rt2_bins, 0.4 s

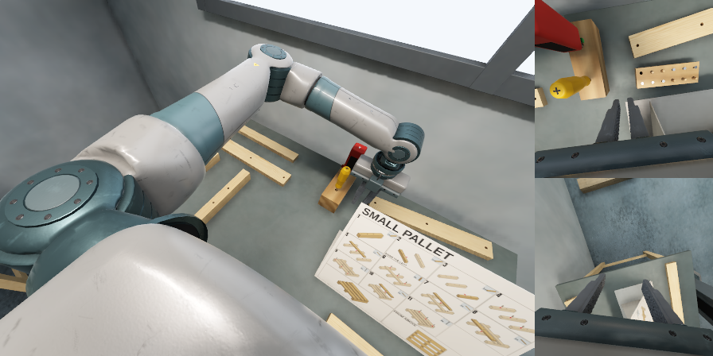R 423 -543 278, 0 0 -100, -91 40 0, 76. L 552 8 146, 0 1 -100, 0 -100 -1, 16. Base. Head 37 54. Camera 114 42 727, 47 36 -81, 61 -80 0

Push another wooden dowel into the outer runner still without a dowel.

0 128 128 128 128 128 128 103 153 57 124 128 128 128 223 128 128 128 128 128
